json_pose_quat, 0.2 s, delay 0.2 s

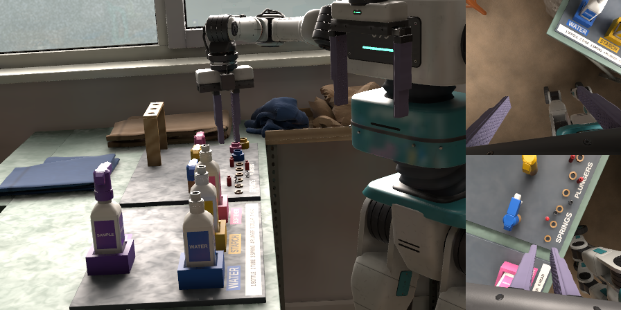R 263 -393 152, 0 1 -100, -92 39 0, 26. L 361 187 333, 0 0 -100, 0 -100 0, 128. Base. Camera 1236 1092 610, -53 -80 -27, -82 57 -6
{"right": {"position": [0.263, -0.393, 0.152], "rotation": [0.002, -0.550, 0.835, 0.003], "gripper": 0.026}, "left": {"position": [0.361, 0.187, 0.333], "rotation": [0.001, 1.000, 0.001, 0.000], "gripper": 0.128}, "base": [0.000, 0.000, 0.000]}

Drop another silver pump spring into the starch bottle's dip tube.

{"right": {"position": [0.223, -0.437, 0.106], "rotation": [0.000, -0.524, 0.852, -0.001]}, "left": {"rotation": [0.000, 1.000, 0.001, 0.000]}}
